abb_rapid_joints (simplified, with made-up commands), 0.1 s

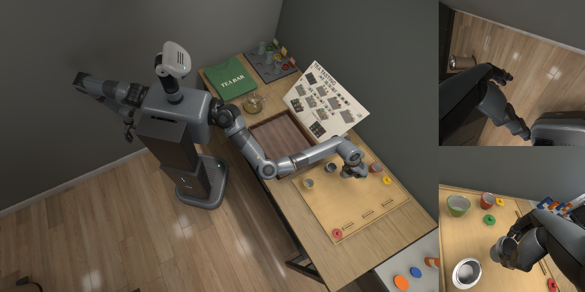R joints -42 47 62 83 34 -73 44, 29 -862 988, -2 0 -100, -13 -99 0, 39, tips 16 18 124, 26 71 125, 6 74 125, -14 43 56. L joints 16 95 -94 94 -94 34 -64, 96 473 683, -15 -50 -85, 44 -80 40, 96, tips 17 13 122, 29 -106 123, 6 -107 125, -18 -107 121. Torso joints 691. Base. Camera -420 -333 2000, 39 13 -91, 24 -97 -4
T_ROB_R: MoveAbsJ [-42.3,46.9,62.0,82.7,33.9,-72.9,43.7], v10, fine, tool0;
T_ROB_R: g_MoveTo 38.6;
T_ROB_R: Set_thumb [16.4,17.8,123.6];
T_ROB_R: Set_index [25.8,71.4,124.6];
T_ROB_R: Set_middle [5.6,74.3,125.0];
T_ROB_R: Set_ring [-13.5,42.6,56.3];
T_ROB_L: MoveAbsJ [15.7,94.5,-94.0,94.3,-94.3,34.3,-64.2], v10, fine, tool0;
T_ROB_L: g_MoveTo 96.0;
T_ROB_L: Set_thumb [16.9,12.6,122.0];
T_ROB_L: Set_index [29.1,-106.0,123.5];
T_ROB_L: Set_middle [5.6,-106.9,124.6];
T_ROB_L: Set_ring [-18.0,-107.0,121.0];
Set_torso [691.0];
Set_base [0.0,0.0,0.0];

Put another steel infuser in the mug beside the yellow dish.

T_ROB_R: MoveAbsJ [-42.8,43.9,62.1,93.7,34.3,-78.2,44.9], v500, fine, tool0;
T_ROB_R: g_MoveTo 23.7;
T_ROB_R: Set_thumb [17.6,33.1,121.3];
T_ROB_R: Set_index [24.8,64.5,123.4];
T_ROB_R: Set_middle [5.6,64.2,122.0];
T_ROB_R: Set_ring [-13.4,42.2,56.6];
T_ROB_L: MoveAbsJ [15.7,94.5,-94.0,94.3,-94.2,34.2,-64.3], v10, fine, tool0;
